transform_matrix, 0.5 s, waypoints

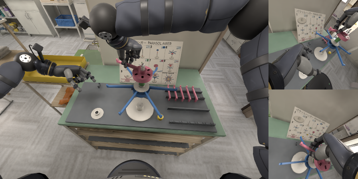R 513 30 330, 1 1 -100, 87 -50 1, 6, tips 15 34 125, 24 55 125, 6 54 125, -10 43 56, -22 41 51. L 466 219 249, -50 -67 -55, -86 45 22, 48, tips 15 -4 125, 15 -90 126, 7 -43 74, -10 -40 66, -21 -39 60. Base. Head 0 51. Camera 126 0 627, 63 0 -78, 0 -100 0
right matrix: 0.499 0.866 0.012 0.513 0.866 -0.499 0.011 0.030 0.015 0.005 -1.000 0.330; gripper: 0.006; thumb: 0.015 0.034 0.125; index: 0.024 0.055 0.125; middle: 0.006 0.054 0.125; ring: -0.010 0.043 0.056; little: -0.022 0.041 0.051
left matrix: -0.099 -0.863 -0.495 0.466 -0.582 0.454 -0.675 0.219 0.807 0.221 -0.547 0.249; gripper: 0.048; thumb: 0.015 -0.004 0.125; index: 0.015 -0.090 0.126; middle: 0.007 -0.043 0.074; ring: -0.010 -0.040 0.066; little: -0.021 -0.039 0.060
base: 0.000 0.000 0.000
head: -0.001 0.889

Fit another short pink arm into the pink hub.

right matrix: 0.491 0.871 0.012 0.515 0.871 -0.491 0.011 0.028 0.016 0.005 -1.000 0.349; gripper: 0.030; thumb: 0.015 0.023 0.124; index: 0.024 0.068 0.125; middle: 0.006 0.069 0.125; ring: -0.010 0.041 0.061; little: -0.021 0.040 0.055
left matrix: -0.099 -0.863 -0.495 0.466 -0.582 0.454 -0.675 0.219 0.807 0.221 -0.547 0.248; gripper: 0.033; thumb: 0.015 -0.016 0.124; index: 0.015 -0.078 0.125; middle: 0.007 -0.043 0.073; ring: -0.010 -0.040 0.065; little: -0.021 -0.039 0.059
